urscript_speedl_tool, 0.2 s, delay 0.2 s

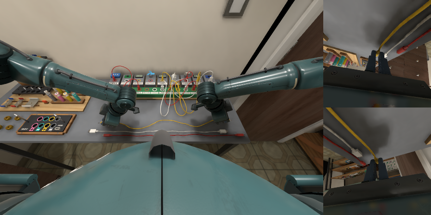R 286 432 276, 65 76 0, 6 -5 100, 9. L -255 441 267, -66 75 2, 6 8 -100, 9. Base. Head 0 52. Camera 476, 0 79 62, 100 0 0

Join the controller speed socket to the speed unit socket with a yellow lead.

speedl(in_tool([0.140, 0.110, -0.200, -0.03, 0.65, 0.64]), a=5) # right
rq_move(255) # right
speedl(in_tool([-0.055, -0.053, -0.041, 0.03, 0.58, -0.79]), a=5) # left
rq_move(255) # left
set_base([0.000, 0.000, 0.00])
set_head([0.00, 0.00])
